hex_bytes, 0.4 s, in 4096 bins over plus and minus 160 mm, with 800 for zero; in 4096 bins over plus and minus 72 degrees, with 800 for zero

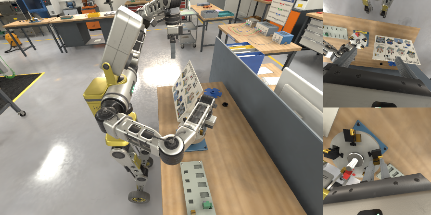R 172 663 520, 0 100 0, 84 0 -55, 17. L 35 295 736, 0 100 0, 4 0 100, 110. Base. Camera 1688, -5 67 74, 100 7 0

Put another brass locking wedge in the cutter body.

8007FF8E0800800800FFE800800800800800800000800800800
